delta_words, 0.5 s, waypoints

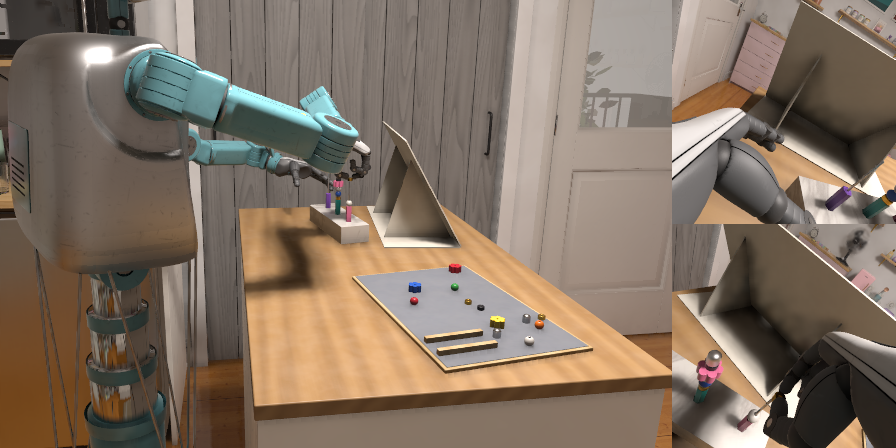R 44 309 1527, -6 99 16, 94 0 34, 2, tips 18 34 107, 18 57 109, 7 44 67. L -56 368 1758, 48 37 -80, -82 -12 -55, 96, tips 15 12 123, 21 -106 124, 4 -106 125. Base. Camera 463, 0 27 96, 100 -2 0

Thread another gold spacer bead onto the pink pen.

R left 2 down 6 away 5 tipaway 0 close 2t500503498i500496498m500500500 L right 0t500500500 B500500500
